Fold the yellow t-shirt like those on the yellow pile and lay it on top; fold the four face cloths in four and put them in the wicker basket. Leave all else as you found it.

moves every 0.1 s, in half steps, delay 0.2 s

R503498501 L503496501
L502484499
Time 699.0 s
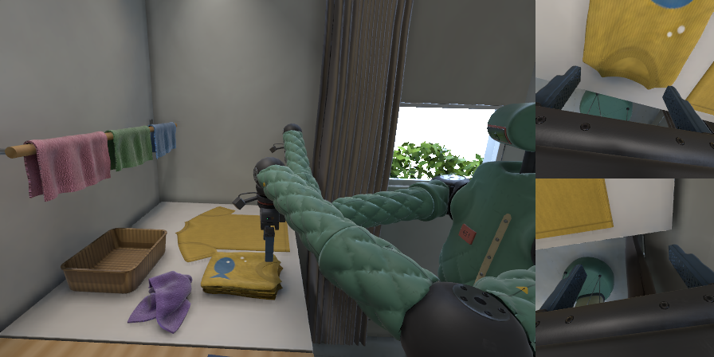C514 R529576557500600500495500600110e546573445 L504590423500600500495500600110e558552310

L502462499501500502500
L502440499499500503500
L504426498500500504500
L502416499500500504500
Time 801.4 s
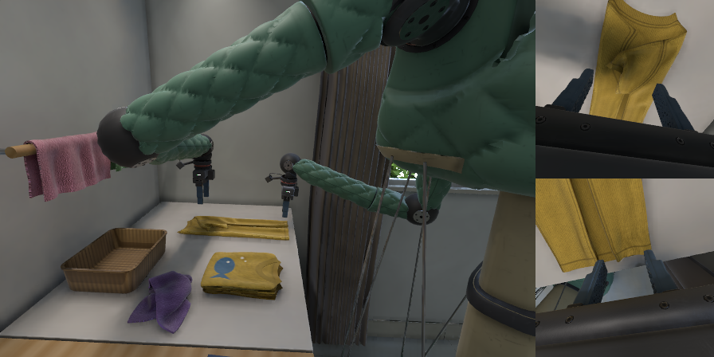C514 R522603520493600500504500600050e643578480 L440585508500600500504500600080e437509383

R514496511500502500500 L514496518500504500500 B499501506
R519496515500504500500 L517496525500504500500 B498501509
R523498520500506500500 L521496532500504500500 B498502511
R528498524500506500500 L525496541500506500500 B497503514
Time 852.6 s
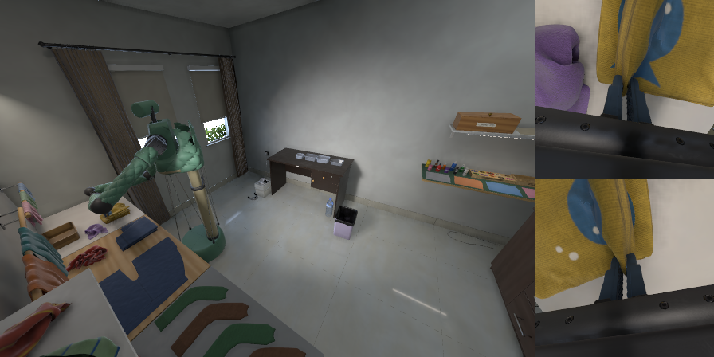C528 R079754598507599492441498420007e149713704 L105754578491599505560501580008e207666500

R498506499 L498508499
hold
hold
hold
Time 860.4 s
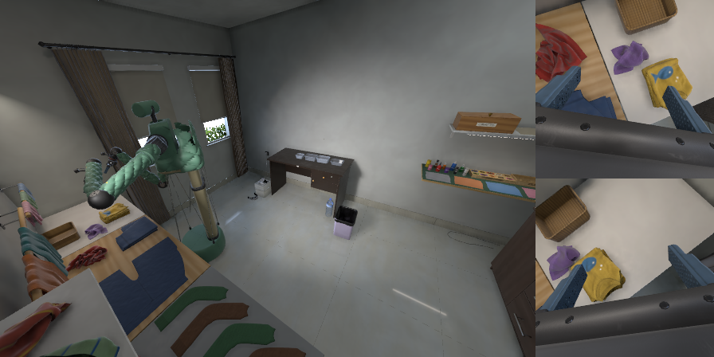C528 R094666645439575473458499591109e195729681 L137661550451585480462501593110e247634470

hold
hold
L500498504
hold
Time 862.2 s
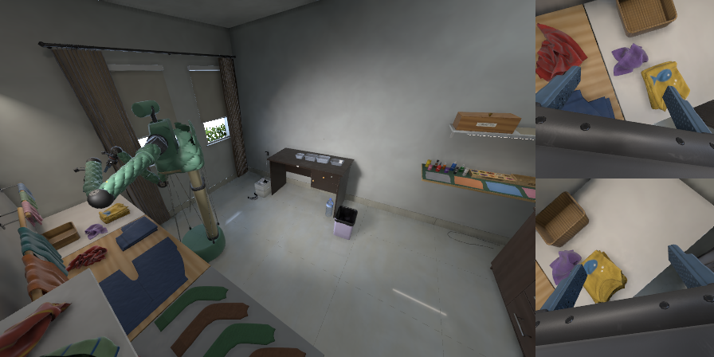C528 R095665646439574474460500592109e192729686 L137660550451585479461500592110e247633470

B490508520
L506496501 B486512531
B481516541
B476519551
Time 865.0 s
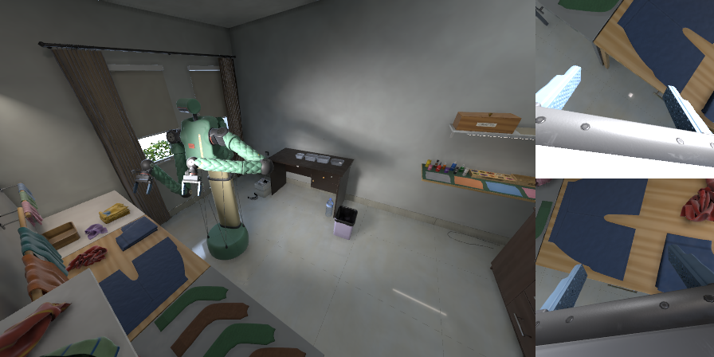C528 R256665526486574435402500520109e280729628 L359660505489585448402500521110e488633549

B510512537
B512515543
B514517550
B515519554
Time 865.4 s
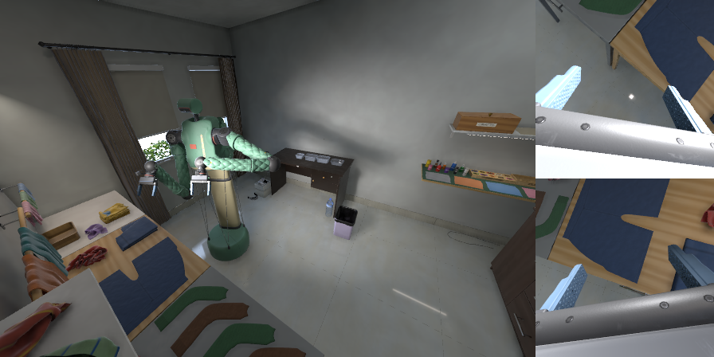C528 R276664514493574433401500510109e291729616 L381660504494585447401500511110e507633562

B516521560
B517522563
B518524569
B519526573
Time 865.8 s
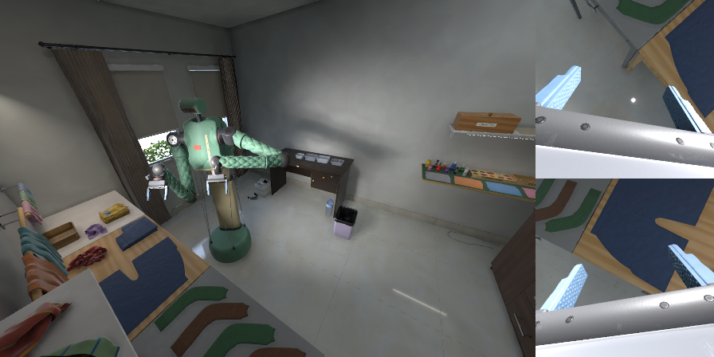C528 R304665499502574433400500497109e303729605 L409661503502585447400500497110e524633577

B520527577
B521528580
B521528582
B522530585
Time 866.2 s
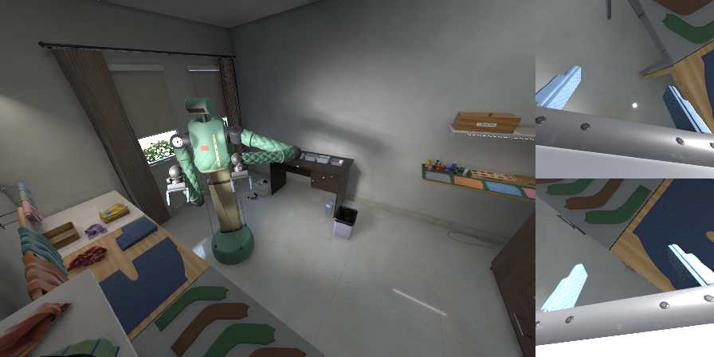C528 R357665485518574436404500473109e334729585 L457660514514585449404500474110e554633617

B523531589
B522531587
B523532590
B523532590
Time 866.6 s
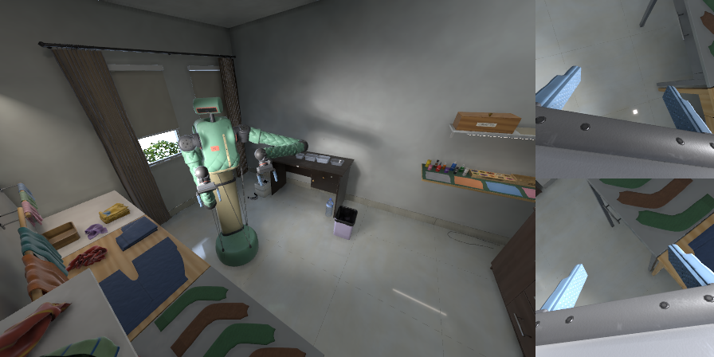C528 R412665484533574442413500451109e366729575 L503660536526585454413500451110e572633661

B523531590
B523532590
B523531588
B522531588
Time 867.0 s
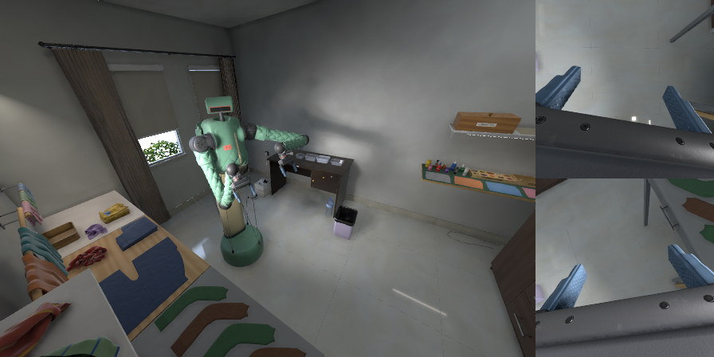C528 R463665495545574451427500432109e393729573 L540660566536585461426500432110e578633697

B522530586
B521529582
B521529581
B520527577
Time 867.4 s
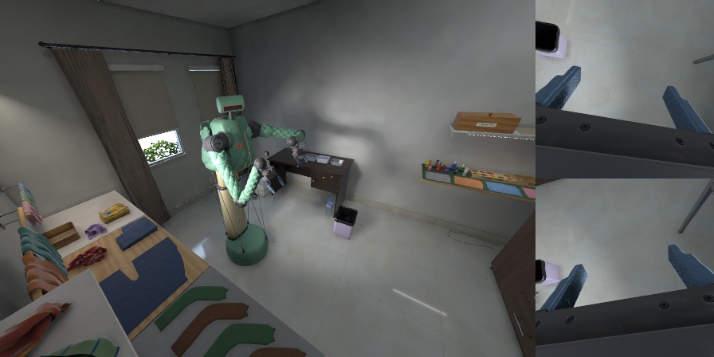C528 R514665520556574463445500416109e427729578 L570661608544585471445500416110e576633744

B519525572
B518524569
B516522563
B516521560
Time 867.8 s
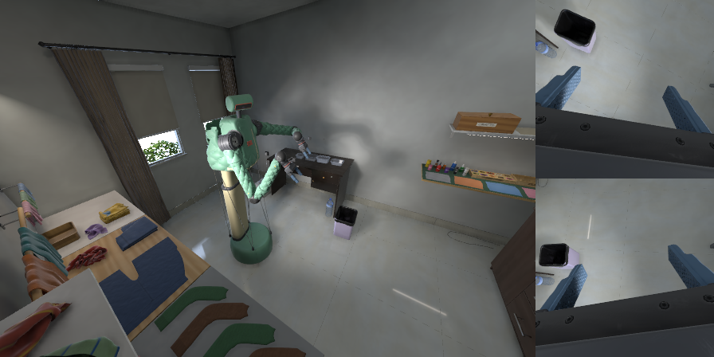C528 R557665556563574478468500405109e461729593 L590660656550585483468500405110e560633792

B515519555
B513517549
B511514543
B510512537
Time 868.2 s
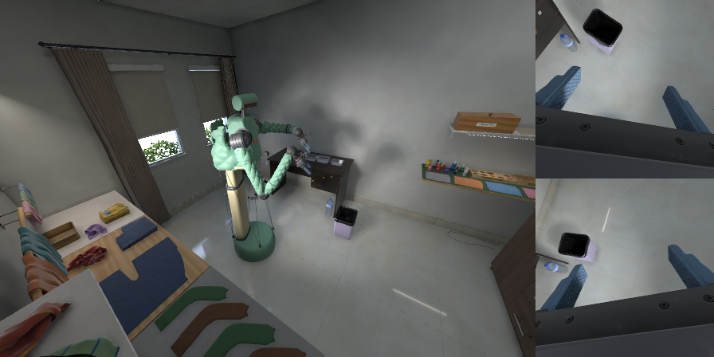C528 R578665583566574488482500402109e475729603 L596660686552585490482500402110e548633813

B509510531
B507508524
B505506518
B503504511
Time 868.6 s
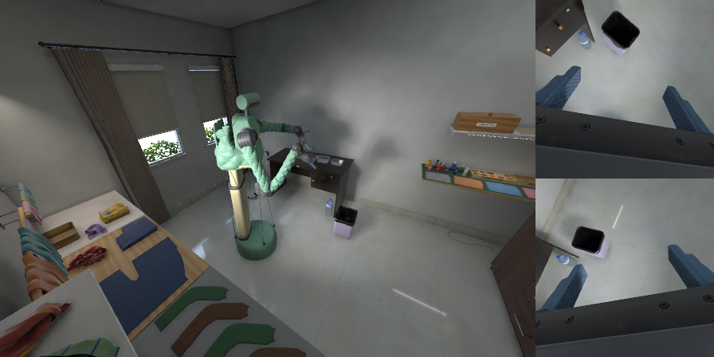C528 R592665606567574496494500400109e488729614 L597660710553585497494500400110e534633832

hold
hold
hold
hold
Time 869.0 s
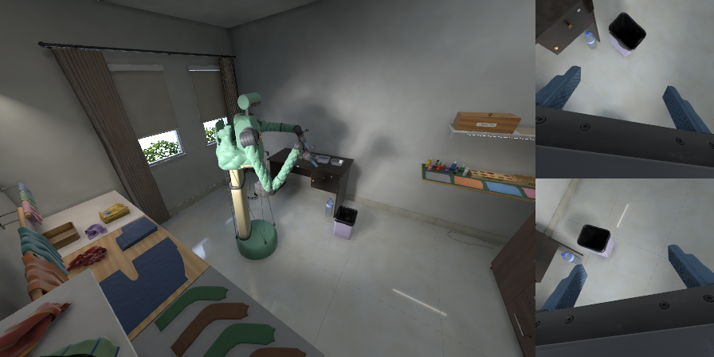C528 R595665612567574498497500400109e490729616 L597660716553585498497500400110e532633835

hold
hold
R503498504499494502500
R509498505496486503500
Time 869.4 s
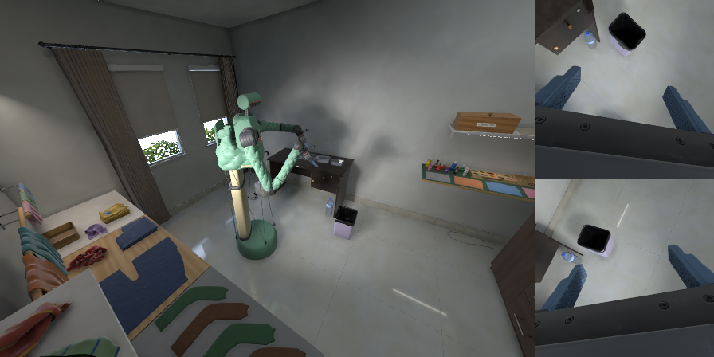C528 R595665611567574498497500400109e490729616 L597660716553585498497500400110e532633835

R513498505495480504500
R512498507495478504500
R514498508495476504500
R517498511495474504500
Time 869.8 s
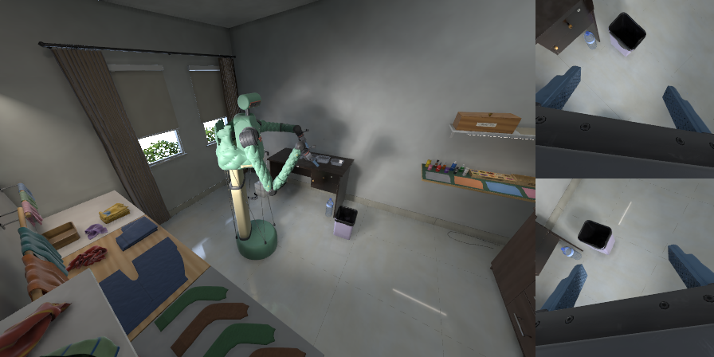C528 R597665613565576502505498400109e492729614 L597660716553585498497500400110e532633835

R518498512494472506500
R518498512493472505500
R520498513493470505500
R520498513494468506500e540482440
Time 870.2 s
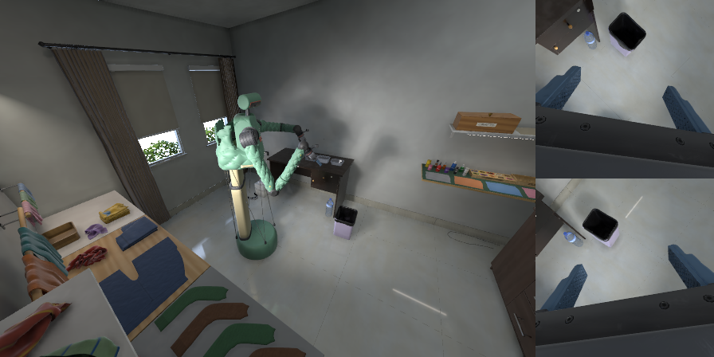C528 R601665615561578511524495403109e498727609 L597660716553585498496500400110e532633835

R522498514493466508500e545476401
R521500512492466507500e545470392
R523498512492464507500e546466404
R522498514493464508500e546464420
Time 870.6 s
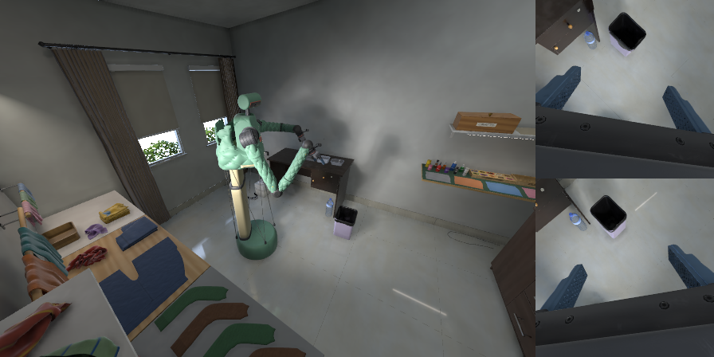C528 R605665619554582519545491411109e505724597 L597660716553585498496500400110e532633835

R521498516493464508500e547462430
R523498517492462507500e548460437
R524498515492462507500e548458446
R523498512493464508500e546456450
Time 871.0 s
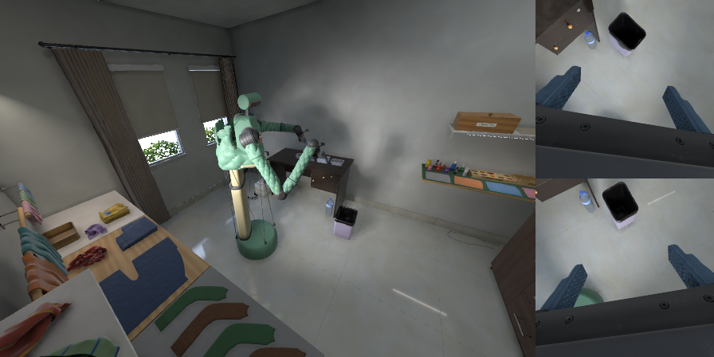C528 R611666622542586527569489429109e516715576 L597660716553585498496500400110e531633835

R521498512493464508500e546454452
R521496512492464507500e548452458
R519498511492464507500e547454464
R519498511493466508500e547452464
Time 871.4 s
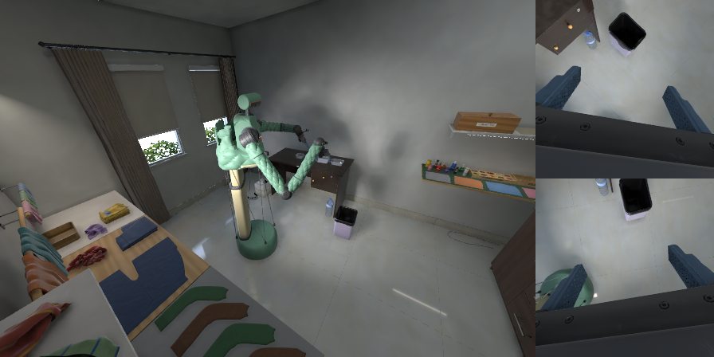C528 R616666625531590531584490447109e523708568 L597660716553585498497500400110e531633835

R520498513493466508500e545446459
R519496511494466506500e546438452
R520496509493468505500e544434453
R517496507494470506500e543436460
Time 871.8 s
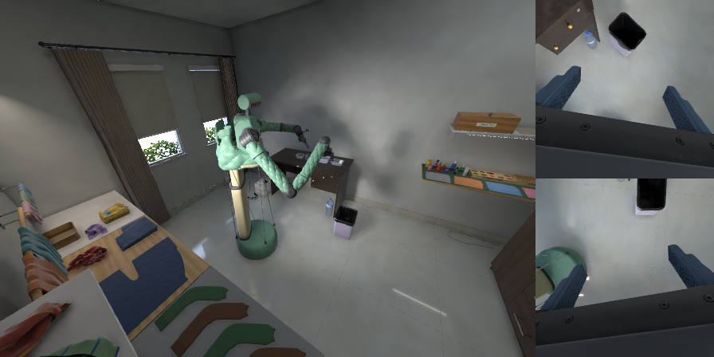C528 R621666629516593532596493473109e533695557 L597660716553585498496500400110e531633835

R517496507494472506500e543434462
R514498508495474504500e541438467
R514496508495476504500e539438471
R513496505495478504500e536440476
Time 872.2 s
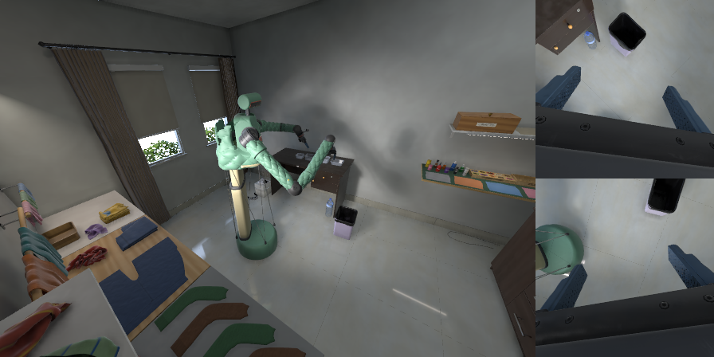C528 R625666630506595530600496492109e539685550 L597660716553585498496500400110e531633835

R511496504495480504500e531448485
R508496502496482503500e526460494
R504496502499490502500e518476501
hold
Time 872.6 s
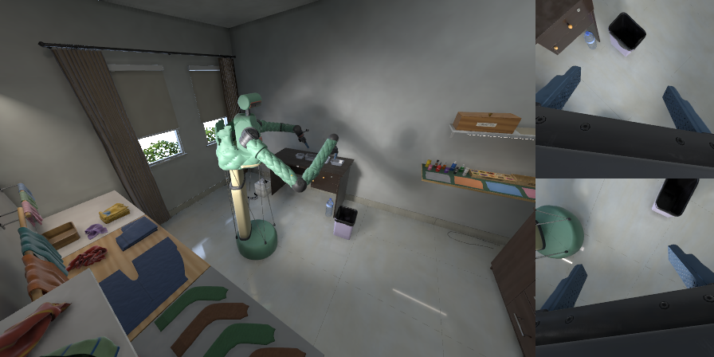C528 R628666632499596527600499509109e546673544 L597660716553585498496500400110e531633836

R496498498
hold
hold
hold
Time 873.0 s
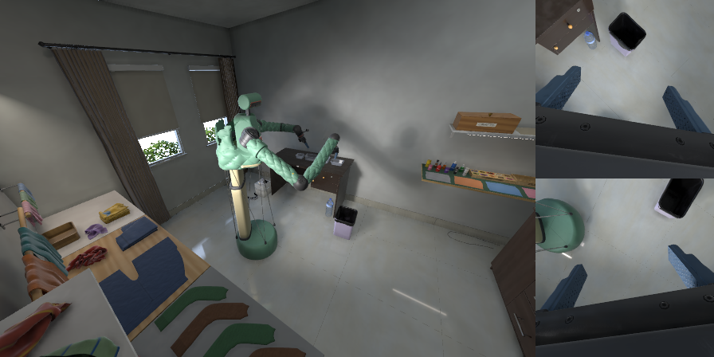C528 R629666632497597526599500513109e547671543 L597660716553585498496500400110e531633836

R493500496500506500500e501496498 L499500497
R490502492500514500500e497490485 L500504496501500503500
R487504491501520498500e493482471 L500508496
R484506487501522498500e491476463 L500508496501500503500
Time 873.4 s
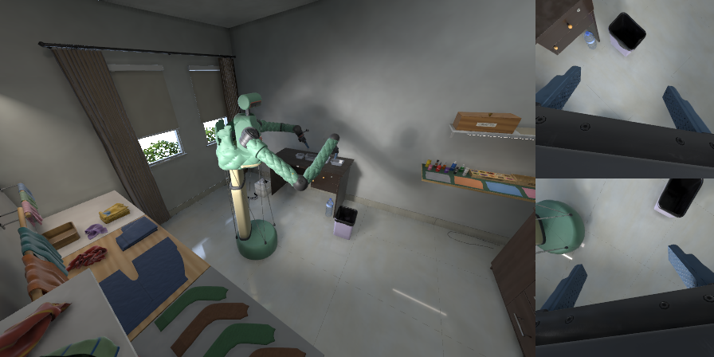C528 R629666632497597526599500510109e547670542 L598661716553585498496500400110e531633835

R484506487500524500500e492472461 L498508495501500503500
R483506486500526500500e491468458 L501510494500500504500
R482508488503528499500e487472461 L501512494
R482510488503530499500e483490473 L503512495500500504500
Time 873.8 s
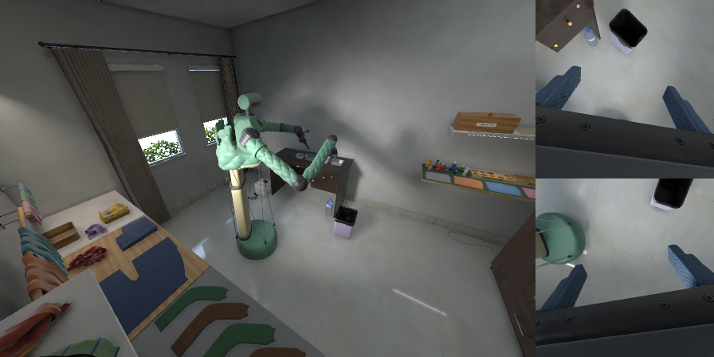C528 R626669630503597526600499491109e544664531 L598664715550586498497500400110e532634834

R480510487503532499500e483506486 L502514496
R478512486501532498500 L504514497500500504500
R478512486501534498500 L502514496500500504500
R478510486500534500500 L503514495500500504500
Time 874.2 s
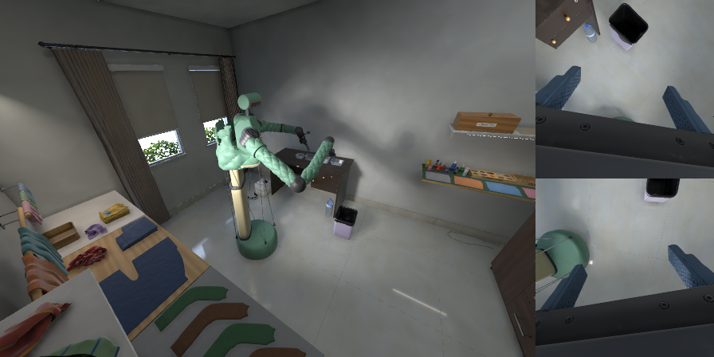C528 R623671628509596526596499472109e540663526 L599667715548588498497500400110e532635834

R479512484502536501500 L503516495502500505500
R477512483503536499500 L503516495502500505500
R477512483501538498500 L503516495500500504500
R477512483501538498500 L503516495500500504500
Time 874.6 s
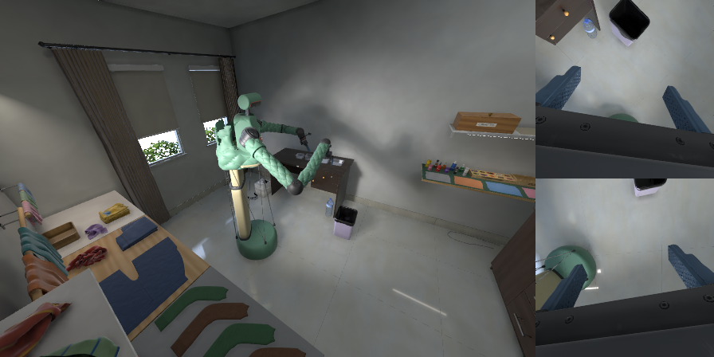C528 R619674625515596524586499449109e534666523 L600670714545589499496500400110e533636833

R476512482500538500500 L503518495500500504500
R476514482500536500500 L503518495500502504500
R477512483501536498500 L503516495502502505500
R477512483501538498500 L505516496502500505500
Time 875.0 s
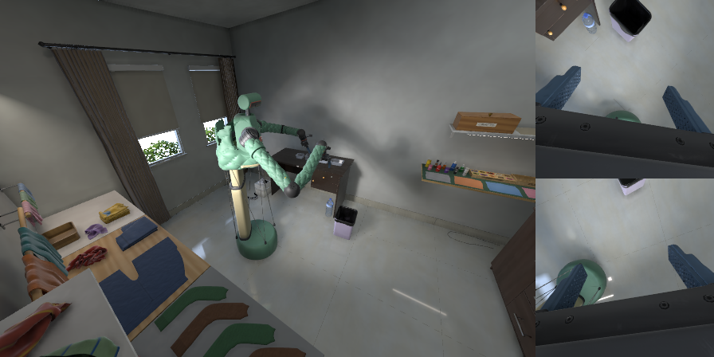C528 R614677621522596518567499426109e527670520 L602675713541591498496500400110e534639831

R477510483501538498500 L503516495500500504500
R476512485500536500500 L503516495499500506500
R476512485500534500500 L502514496
R476512485500534500500 L504514497500500504500
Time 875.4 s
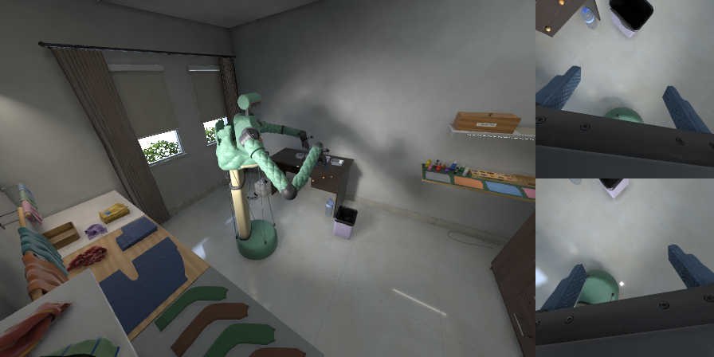C528 R610680618527595513547499412109e523673518 L603678713538592498496500400110e535640830

R479510484501532498500 L502514496500500504500
R480508487501530498500 L503512495500500504500
R480510487503528499500 L502510496501500503500
R482508488500528500500 L502510496501500503500
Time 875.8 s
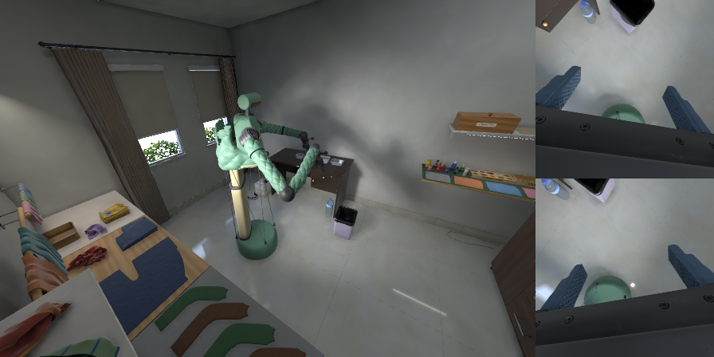C528 R606683615530595506523499403109e518677518 L604682712534594498496500400110e536642828

R482508488500524500500 L502510496501500503500
R483508489500524500500 L502510496500500504500
R485506490500520500500 L501508498
R487504491500518500500 L499506497501500503500
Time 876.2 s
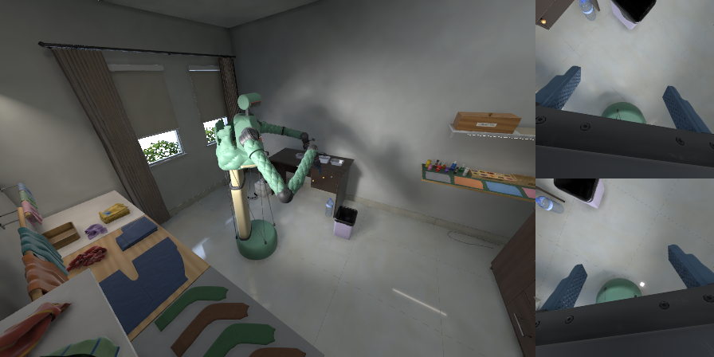C528 R603685613531595502507500400109e516679518 L605685711533595499496500400110e537643828

R491502495501510498500 L498502499
hold
hold
R498496499500500500500
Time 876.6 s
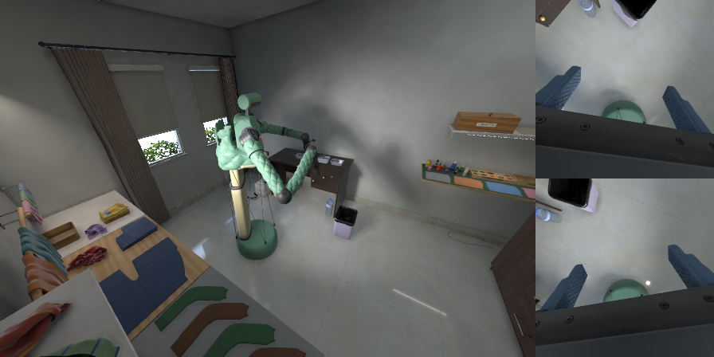C528 R601686611531595499496500400109e514681518 L605686711531595499496500400110e537644827

hold
hold
hold
L497496501
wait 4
Le498532487
Le490558481
Le486570476
